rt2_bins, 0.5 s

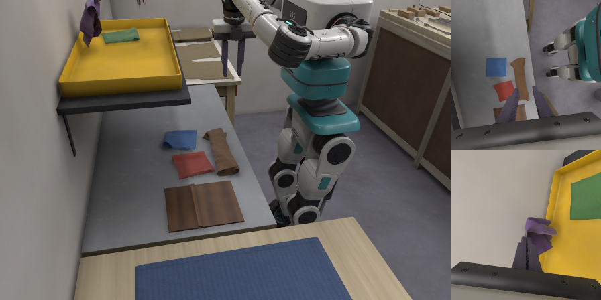R 788 -75 521, 88 -1 -47, -47 2 -88, 2. L 380 93 314, 0 -7 -100, -100 2 0, 36. Base. Camera 657 1172 756, -19 -80 -56, -97 22 1

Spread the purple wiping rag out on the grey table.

0 130 128 124 127 129 128 255 128 128 128 128 128 128 183 128 128 128
